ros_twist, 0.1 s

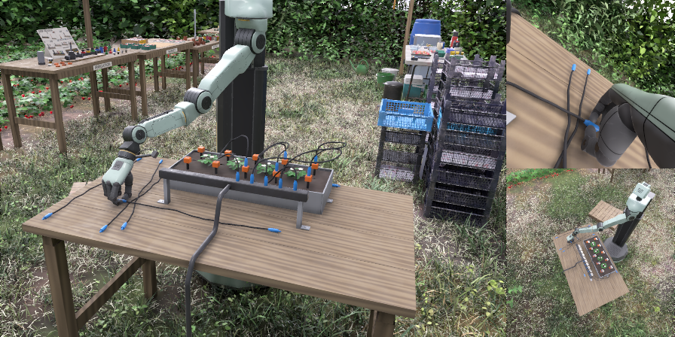R 623 -587 757, 4 -2 -100, 82 -58 5, 0, tips 22 41 127, 25 67 130, 8 52 81, -13 49 73. Base. Camera 2144 -446 1507, -90 21 -38, 21 98 3

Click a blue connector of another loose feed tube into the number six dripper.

twist: {linear: {x: -0.002, y: 0.000, z: 0.018}, angular: {x: 0.00, y: 0.00, z: 0.00}}
gripper: {position: 0.000}
thumb: {thumb_x: 0.001, thumb_y: 0.010, thumb_z: -0.004}
index: {index_x: 0.000, index_y: -0.014, index_z: -0.008}
middle: {middle_x: 0.000, middle_y: 0.000, middle_z: -0.013}
ring: {ring_x: 0.000, ring_y: 0.002, ring_z: -0.009}
cmd_vel: {linear: {x: 0.000, y: 0.000}, angular: {z: 0.00}}
